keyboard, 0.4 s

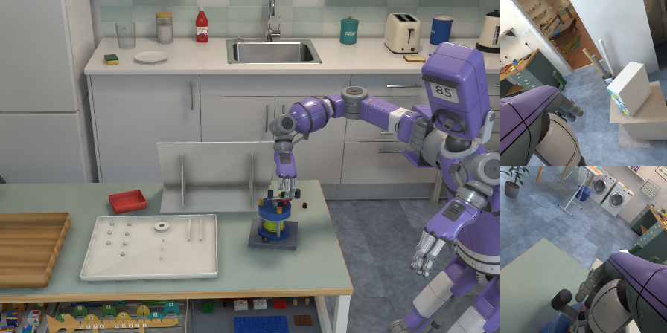R 141 992 1697, 0 100 0, 7 0 -100, 24, tips 15 27 124, 23 66 125, 6 66 125, -10 40 66. L 414 772 1051, 0 100 0, 83 0 56, 96, tips 15 12 123, 21 -106 124, 4 -106 125, -13 -107 122. Base. Camera 1169, 1 47 88, 100 -2 0

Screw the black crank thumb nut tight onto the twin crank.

R> a27 r1 w7 index 0 1 0
